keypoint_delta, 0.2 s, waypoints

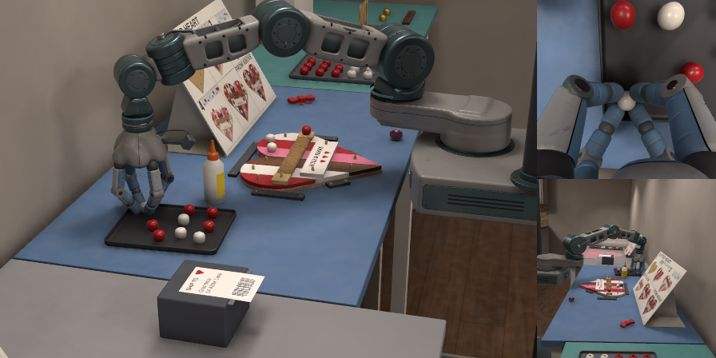R -254 759 1563, 0 100 0, -81 0 -59, 16, tips 0 -18 157, 18 0 156, 0 17 157, -17 0 156. Base. Camera 783, -1 41 91, 100 1 0

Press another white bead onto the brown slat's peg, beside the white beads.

R505475509487501492512501509t500507497i491500495m500488494r509500496 B501500500
